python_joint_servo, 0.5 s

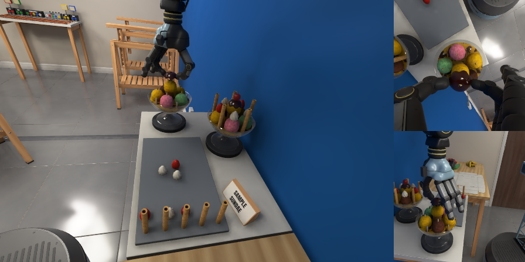R joints 2 44 29 92 -26 51 -96, 757 211 217, 1 -1 -100, -67 74 -1, 44, tips 0 -33 158, 30 99 175, 0 34 160, -30 99 175. Torso joints 561. Camera 508 -415 462, 44 68 -59, 88 -46 12
arm.servo_j([0.043, 0.766, 0.501, 1.604, -0.456, 0.883, -1.673])
arm.gripper.move(0.044)
arm.move_thumb(0.000, -0.033, 0.158)
arm.move_index(0.030, 0.099, 0.175)
arm.move_middle(0.000, 0.034, 0.160)
arm.move_ring(-0.030, 0.099, 0.175)
torso.move(0.561)

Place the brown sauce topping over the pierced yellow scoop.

arm.servo_j([0.034, 0.794, 0.486, 1.610, -0.473, 0.848, -1.661])
arm.gripper.move(0.029)
arm.move_thumb(0.000, -0.024, 0.155)
arm.move_middle(0.000, 0.021, 0.156)
